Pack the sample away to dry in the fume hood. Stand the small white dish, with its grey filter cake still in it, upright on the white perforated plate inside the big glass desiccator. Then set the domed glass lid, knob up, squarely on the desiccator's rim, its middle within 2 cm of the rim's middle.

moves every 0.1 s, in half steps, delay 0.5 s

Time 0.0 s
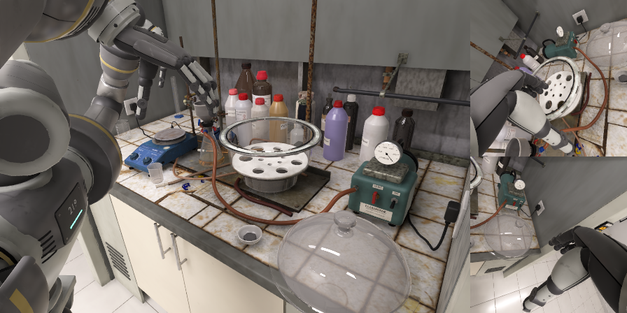C527 R480530348500600500599500511081t513490603i518589604m503590605r489590602l476588586e472502268 L460542452500600500401500489081t513510603i518411604m503411605r489410602l476412586e396563470

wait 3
L503502499
L504504501500502500500
L507506500
L507508500
L510510499497502501500e503506502
L510510499497504501500e506508502
L513510499500504500500e503508502
L514514500500504500500e502506501
L516514498498506499500e502508501
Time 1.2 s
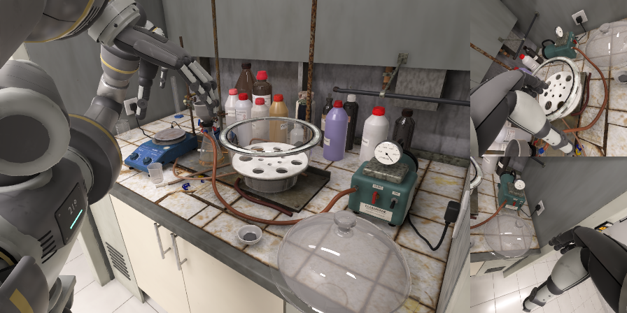C527 R480530348500600500599500511081t513490603i518589604m503590605r489590602l476588586e472502268 L460543452500600500401500489081t513510603i518411604m503411605r489410602l476412586e395563470

L517516497497506501500e503508502
L518520498497506501500e503508502
L521520497497506501500e503508502
L522522496497506501500e505508503
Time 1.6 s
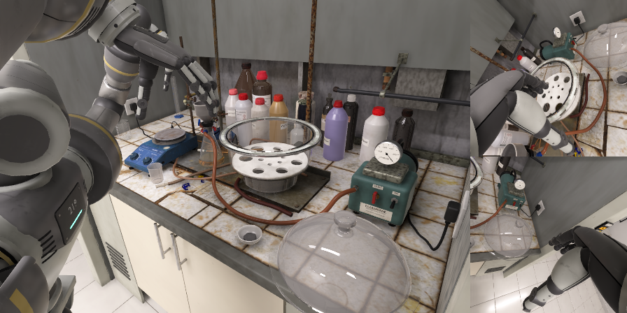C527 R480530348500600500599500511081t513490603i518589604m503590605r489590602l476588586e472502268 L463545452500600499400500492081t513510603i518411604m503411605r489410602l476412586e396564470

L525524495498506499500e508510503
Re503502502 L525524495498508499500e509512501
L524526492497508501500e507510500
Re502500501 L526526491498508499500e509510501
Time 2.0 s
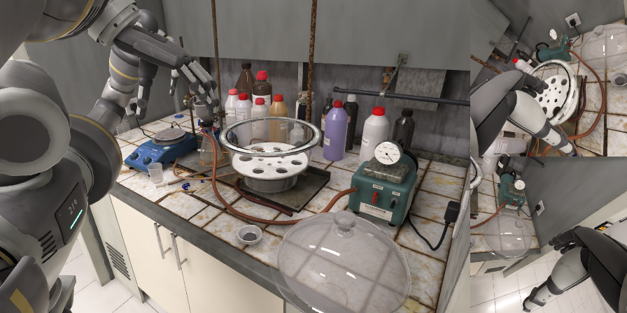C527 R480530348500600500599500511081t513490603i518589604m503590605r489590602l476588586e472502268 L467549452500600497400500496081t513510603i518411604m503411605r489410602l476412586e397566470

L527530489498510499500e510514499
L529530488497510501500e510512499
Re494496498 L529532486497510501500e512514501
L528530483497512498500e510512499
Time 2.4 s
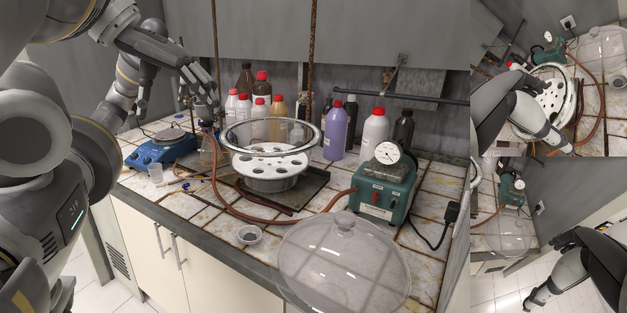C527 R481530348500600500599500511081t513490603i518589604m503590605r489590602l476588586e473502268 L472554451499600495400499501081t513510603i518411604m503411605r489410602l476412586e398568470

L528532480497512498500e510510499
L531536480498512499500e517514499
L533536479498512499500e519516501
L531534475497514498500e517512499
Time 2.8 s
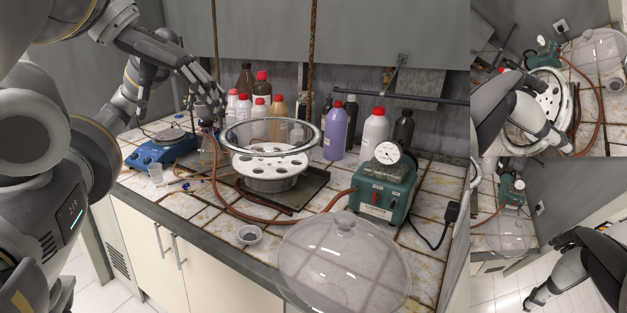C527 R480530348500600500599500511081t513490603i518589604m503590605r489590602l476588586e473502268 L478561448499600494400499508081t513510603i518411604m503411605r489410602l476412586e401570470

L528534473498514499500e517510499
L526534472498514499500e517508499
L527538470498514499500e517508499
L530538470498514499500e519510501
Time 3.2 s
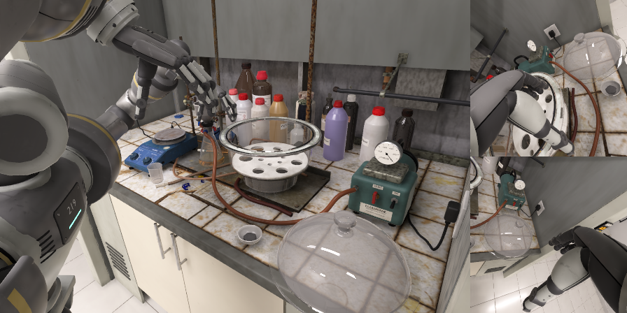C527 R480530348500600500599500511081t513490603i518589604m503590605r489590602l476588586e472502268 L484568444499600492402501518081t513510603i518411604m503411605r489410602l476412586e404573471

L527534467498514499500e522508500
L523534465498514499500e520506499
L522534464499514497500e521506497
L521534466499514497500
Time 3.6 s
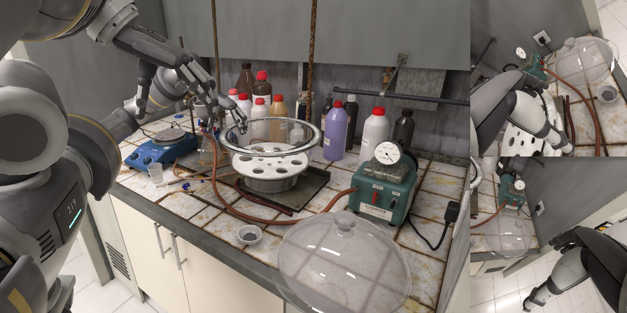C527 R480530348500600500599500511081t513490603i518589604m503590605r489590602l476588586e472501268 L491575438499600491404502528081t513510603i518411604m503411605r489410602l476412586e407575471

L521536466498514499500e520502499
L519536465500516500500e519500501
L516532465501514498500e520498499
L513530466501514498500e517498499
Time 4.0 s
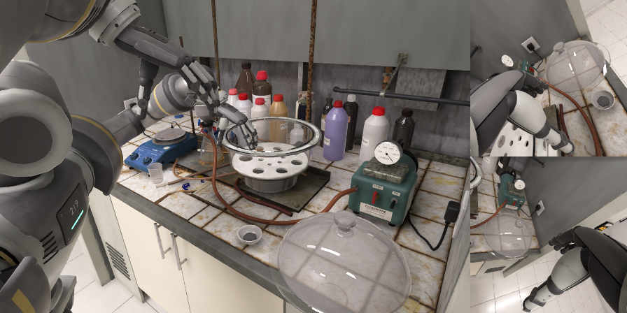C527 R480530348500600500599500511081t513490603i518589604m503590605r489590602l476588586e472502268 L497583431499599490408503538081t513510603i518411604m503411605r489410602l476412586e412576471

L511532466501514498500e517496499
L508532470501512498500e514494500
L507532471501512498500e516494498
L506530473501512498500e513492499
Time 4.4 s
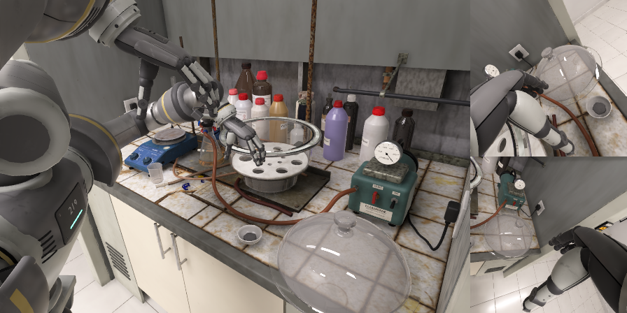C527 R481530348500600500599500511081t513490603i518589604m503590605r489590602l476588586e472502268 L501591423499599490413504549081t513510603i518411604m503411605r489410602l476412586e416577470

L505528474503512499500e514492500
L503528478503512499500e512492501
L503528478503510499500e509492501
L501526481503510499500e510492499
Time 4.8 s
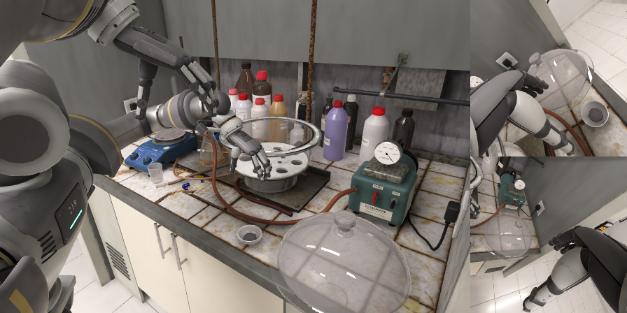C527 R480530348500600500599500511081t513490603i518589604m503590605r489590602l476588586e472502268 L504598416499600491418504557081t513510603i518411604m503411605r489410602l476412586e420576470

L498524482503510499500e510492499
L498524484503508499500e506490502
L499524487501508498500e507490500
L498522489503508499500e504492501
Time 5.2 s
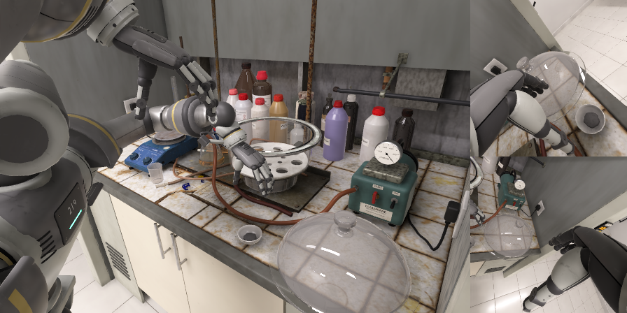C527 R480530348500600500599500511081t513490603i518589604m503590605r489590602l476588586e472502268 L505605410499600493424504565081t513510603i518411604m503411605r489410602l476412586e424574470

L495520489503506499500e506492499
L494518491503506499500e504490501
L496518495503506499500e504492501
L498516496e503494499
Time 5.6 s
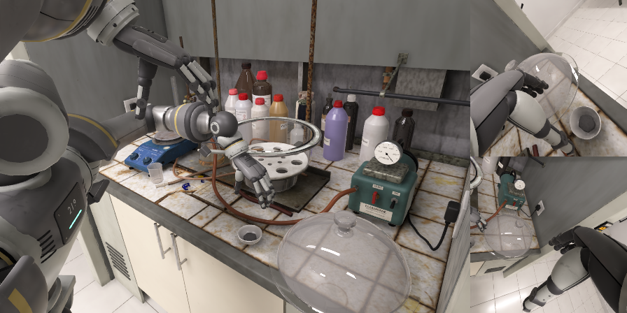C527 R480530348500600500599500511081t513490603i518589604m503590605r489590602l476588586e472502268 L505610406499600495429503570081t513510603i518411604m503411605r489410602l476412586e426572470

L495514497503504499500e503492499
L495512497e503492499
L498510496500504500500e503494499
L498510499e499496502
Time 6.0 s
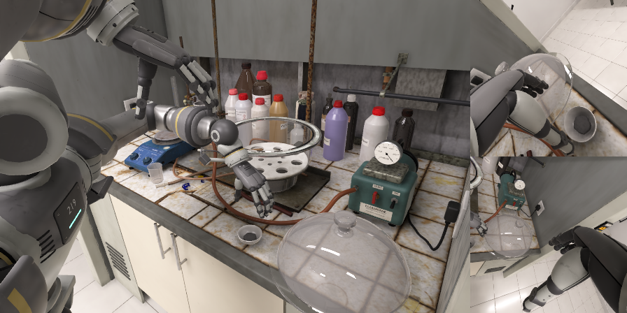C527 R480530348500600500599500511081t513490603i518589604m503590605r489590602l476588586e472502268 L504615404500600497433502574081t513510603i518411604m503411605r489410602l476412586e427570470

L497508501503502499500e499496502
L498506499e503498499
L498504499e504498498
L498504499e500498500
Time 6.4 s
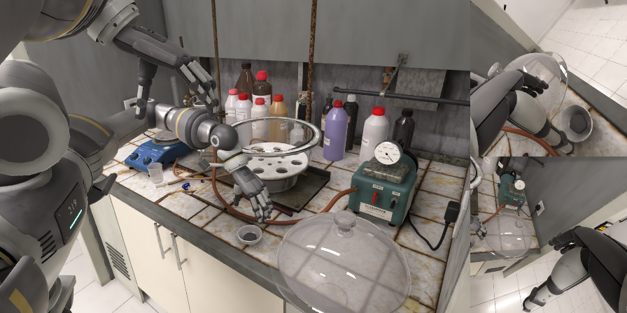C527 R480530348500600500599500511081t513490603i518589604m503590605r489590602l476588586e472502268 L503618403500600499435501576081t513510603i518411604m503411605r489410602l476412586e428569470

hold
L500500500500502500500
hold
hold
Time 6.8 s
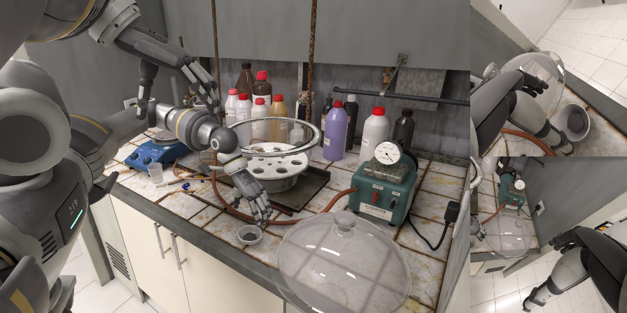C527 R480530348500600500599500511081t513490603i518589604m503590605r489590602l476588586e472502268 L503620403500600500436500577081t513510603i518411604m503411605r489410602l476412586e428568470

L499514502
L499532502
L501548503499498502500
L499558504
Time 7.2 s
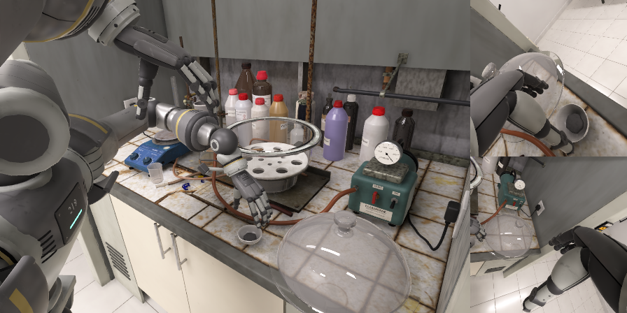C527 R480530348500600500599500511081t513490603i518589604m503590605r489590602l476588586e472502268 L503620403500600500437500577081t513510603i518411604m503411605r489410602l476412586e428568470

L498554503
L499544502
L499532502
L499522502
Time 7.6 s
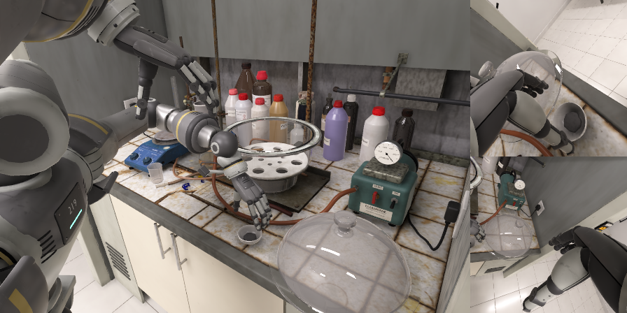C527 R480530348500600500599500511081t513490603i518589604m503590605r489590602l476588586e472502268 L503624403500600500437500578081t513510603i518411604m503411605r489410602l476412586e429569469

L500512500
hold
hold
hold
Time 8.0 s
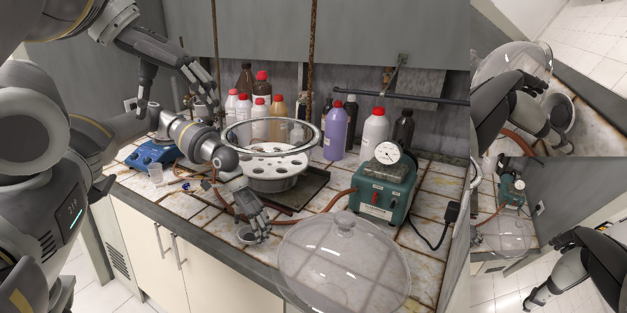C527 R480530348500600500599500511081t513490603i518589604m503590605r489590602l476588586e472502268 L502635404499600500436500577081t513510603i518411604m503411605r489410602l476412586e430572469

Lt500497501i500503501m500503500r500504500l500502501
Lt500494501i500507501m500507500r500507500l500505503
Lt500491501i500509501m500510500r500509500l500507504
Lt500489500i500510500m500511500r500510500l500507503
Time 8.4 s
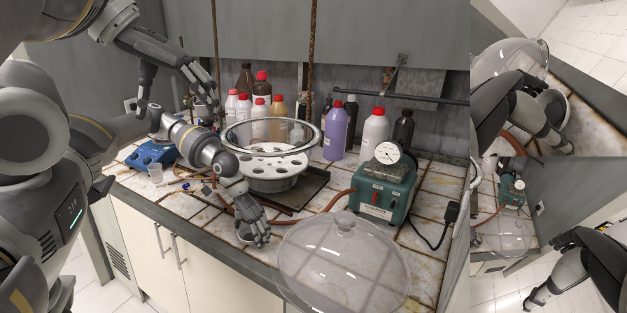C527 R480530348500600500599500511081t513490603i518589604m503590605r489590602l476588586e472502268 L502638404500600500436500577081t513510603i518411604m503411605r489410602l476412586e430573469

Lt500489500i500510500m500511500r500511500l500508503
Lt500498500i500501500m500501500r500506500
Lt500494500i500503500m500502500r500506500l500506501
Lt500489500i500505500m500503500r500503500
L500494500t500488500i500506500
L500486500t500488500i500507500m500506500r500502500l500501500
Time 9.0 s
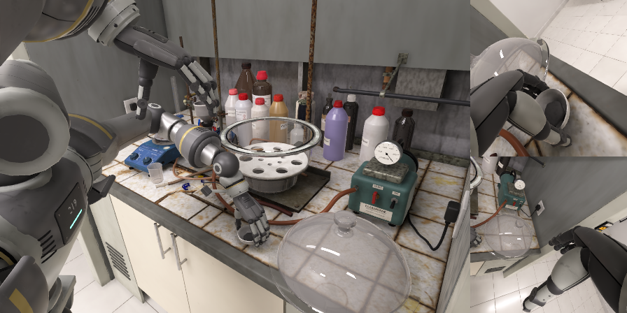C527 R480530348500600500599500511081t513490603i518589604m503590605r489590602l476588586e472502268 L502638404500600500436500577067t513501605i518421606m503421605r490420602l477419590e430573469

L500472500r500503500l500502500
L502456501i500507500
L501438503500498500500r500502500
L502420504500496500500
